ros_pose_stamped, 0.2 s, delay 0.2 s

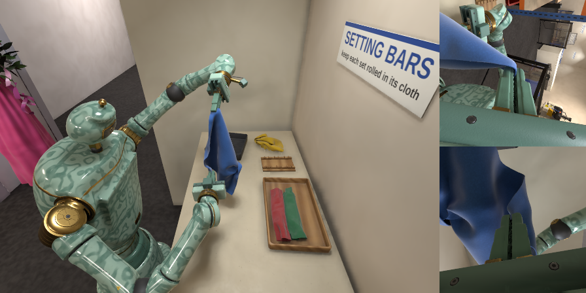R 519 15 218, -1 99 -11, -100 -2 -10, 2. L 541 92 455, -18 -86 -48, -25 -44 87, 2. Base. Camera 614 -609 786, -7 82 -57, 100 5 -5
right_pose: {position: {x: 0.5190, y: 0.0147, z: 0.2176}, orientation: {x: -0.554, y: 0.499, z: 0.450, w: 0.492}}
right_gripper: {position: 0.0018}
left_pose: {position: {x: 0.5408, y: 0.0919, z: 0.4547}, orientation: {x: 0.847, y: -0.154, z: -0.012, w: 0.509}}
left_gripper: {position: 0.0019}
base: {forward: 0.0000, left: 0.0000, turn_left: 0.000}

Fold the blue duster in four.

right_pose: {position: {x: 0.5137, y: -0.0097, z: 0.2406}, orientation: {x: -0.594, y: 0.539, z: 0.335, w: 0.495}}
right_gripper: {position: 0.0000}
left_pose: {position: {x: 0.5338, y: 0.0978, z: 0.4499}, orientation: {x: 0.847, y: -0.136, z: -0.011, w: 0.514}}
left_gripper: {position: 0.0021}
base: {forward: -0.0001, left: 0.0000, turn_left: 0.000}
